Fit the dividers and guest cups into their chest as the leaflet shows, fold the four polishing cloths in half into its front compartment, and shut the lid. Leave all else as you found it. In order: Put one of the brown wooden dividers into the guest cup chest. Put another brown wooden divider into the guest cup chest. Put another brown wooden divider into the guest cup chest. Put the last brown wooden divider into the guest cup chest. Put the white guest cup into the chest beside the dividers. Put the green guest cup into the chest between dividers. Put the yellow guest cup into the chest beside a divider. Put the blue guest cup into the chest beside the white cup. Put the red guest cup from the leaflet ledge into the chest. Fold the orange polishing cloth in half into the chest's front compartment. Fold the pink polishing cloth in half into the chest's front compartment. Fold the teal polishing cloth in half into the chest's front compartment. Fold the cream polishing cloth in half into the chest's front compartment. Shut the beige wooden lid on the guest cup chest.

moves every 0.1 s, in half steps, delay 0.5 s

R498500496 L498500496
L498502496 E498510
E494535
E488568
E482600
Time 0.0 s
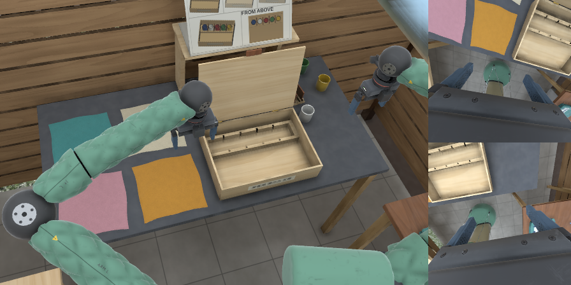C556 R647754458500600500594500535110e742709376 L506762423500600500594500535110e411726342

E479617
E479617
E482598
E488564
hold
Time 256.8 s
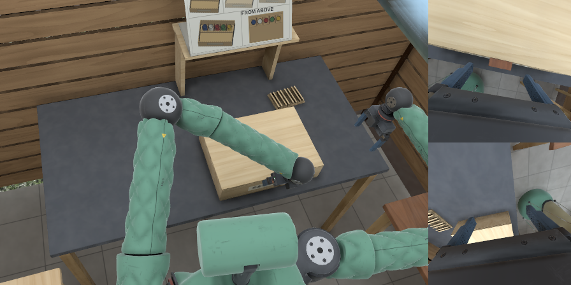C556 R670811469480598494530500405110e725776356 L586826428490594533595500531110e479719420

L404466482493492495500e395482472
L404468480492490497500
L404466482492490497500
L404466482490492497500
L404468482490492497500
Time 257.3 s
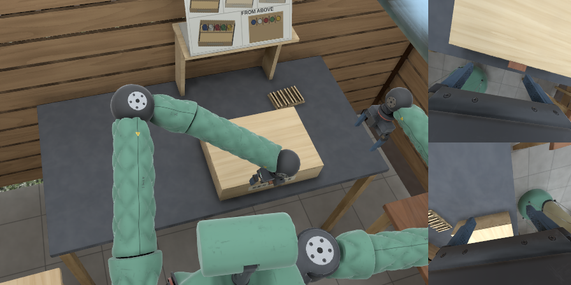C556 R670811469480598494530500405110e725776356 L568815423492596527593498536110e456715417

L404468482492492497500e396496450
L404466482492490497500e397494444
L406466482492490497500e398500440
L408468482492492497500e402506439
L414472483492492497500e410510440
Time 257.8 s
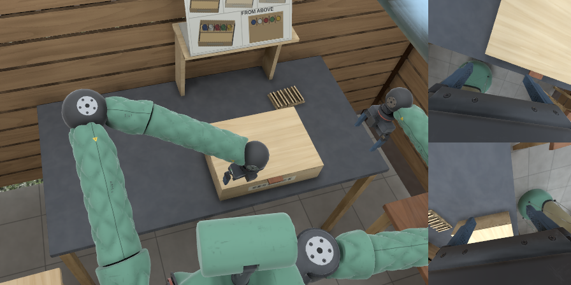C556 R670811469480598494530500405110e725776356 L543807419494598519590498543110e428713407

L423472487494492497500e422506442
L437478487494494497500e439506450
L449482488494496497500e452506458
L463488492
L475492494498498500500
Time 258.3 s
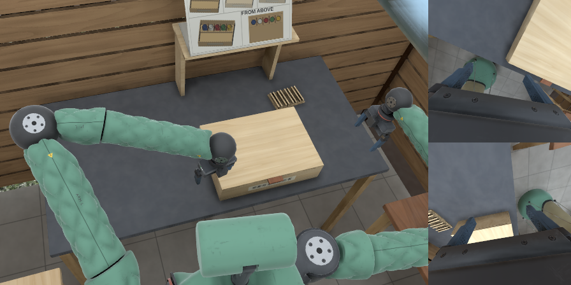C556 R670810469480598494530500405110e725776356 L519798415496599512587497550110e400713390

L486496496
hold
hold
hold
hold
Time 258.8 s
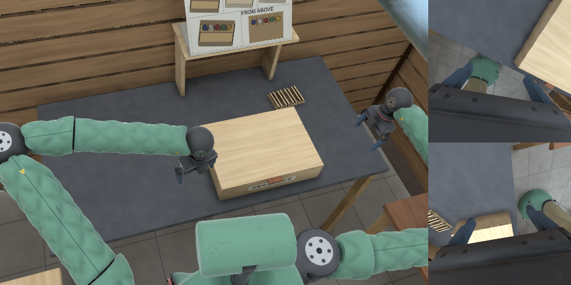C556 R670811469480598494530500405110e725776356 L507793413498600508585497553110e388714380

hold
hold
hold
hold
hold
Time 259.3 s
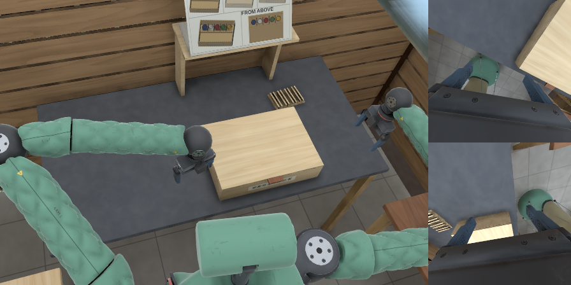C556 R670811469480598494530500405110e725776356 L507793413498600508585498553110e388714379

hold
hold
hold
hold
hold
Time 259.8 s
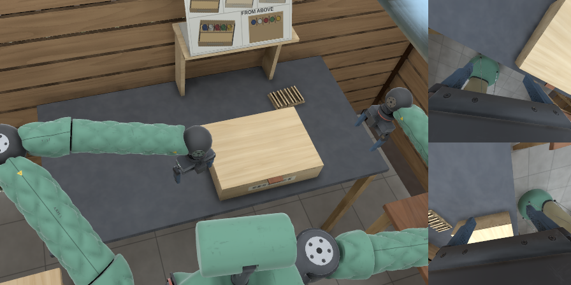C556 R670811469480598494530500405110e725776356 L507793413498600508585498553110e388714379

done
